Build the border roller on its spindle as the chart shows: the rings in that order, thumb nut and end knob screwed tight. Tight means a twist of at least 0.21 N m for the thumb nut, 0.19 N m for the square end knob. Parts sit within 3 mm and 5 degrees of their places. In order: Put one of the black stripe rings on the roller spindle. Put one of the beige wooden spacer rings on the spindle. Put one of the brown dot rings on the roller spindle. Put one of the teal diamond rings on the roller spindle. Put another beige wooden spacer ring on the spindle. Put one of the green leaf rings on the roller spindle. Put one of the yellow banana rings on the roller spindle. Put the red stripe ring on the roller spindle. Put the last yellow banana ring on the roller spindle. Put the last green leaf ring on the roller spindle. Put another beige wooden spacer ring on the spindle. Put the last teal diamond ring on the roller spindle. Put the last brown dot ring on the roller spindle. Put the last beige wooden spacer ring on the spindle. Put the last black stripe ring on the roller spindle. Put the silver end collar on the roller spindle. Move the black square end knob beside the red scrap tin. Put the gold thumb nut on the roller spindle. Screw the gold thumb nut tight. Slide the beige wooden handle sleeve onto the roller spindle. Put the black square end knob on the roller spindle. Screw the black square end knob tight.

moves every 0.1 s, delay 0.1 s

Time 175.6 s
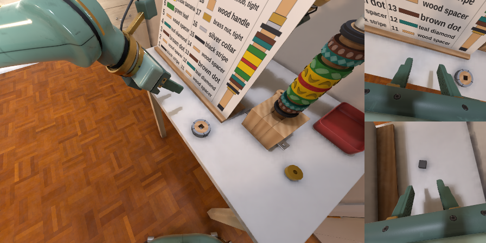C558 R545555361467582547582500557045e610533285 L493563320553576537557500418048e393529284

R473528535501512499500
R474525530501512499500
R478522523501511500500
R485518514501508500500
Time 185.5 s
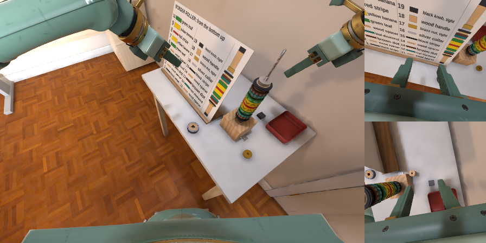C558 R581568340481592533585499553049e630539265 L492563346553576538557501418048e398534294

R500479499e497479499 L500479499e504481493
R500478499e497479499 L500478499e504481494
R500480500500500500500e497481499 L500481499e504483494
R500479500e497480499 L499480500e504482494
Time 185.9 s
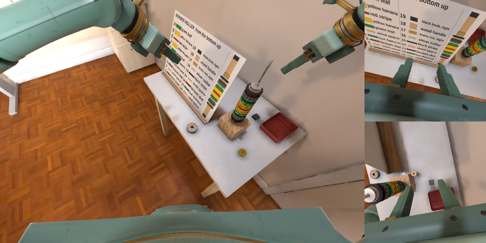C558 R580568346480593533585499553049e628541270 L492564351553576537557501418048e400536296

R500479500e497479499 L499479500e504482494
R500480499e497479499 L500479500e505483495
R500481500e497480499 L500480500499500500500e505484495
R500481500e497480499 L500482500e505484495
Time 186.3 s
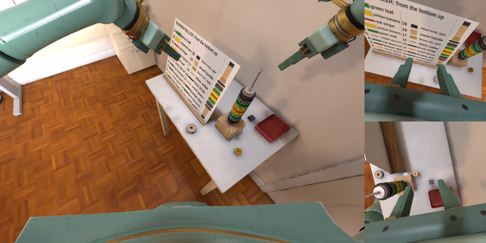C558 R580569349480593533585499553049e627540273 L492564355553576537557500418048e402537298

R500483500499500500500e497481499 L500484500e504485494
R500487500e497483498 L500487500e503488495
R499492500e498488499 L500492500e503495497
Le502501499
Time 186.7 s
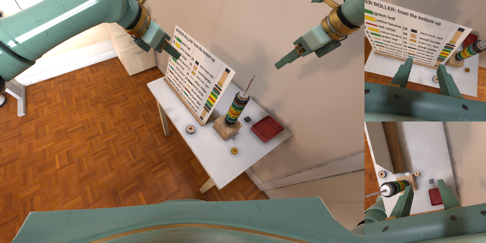C558 R580571354480593532585500553049e625541276 L492567359553576537557500418048e403541300

hold
hold
hold
hold
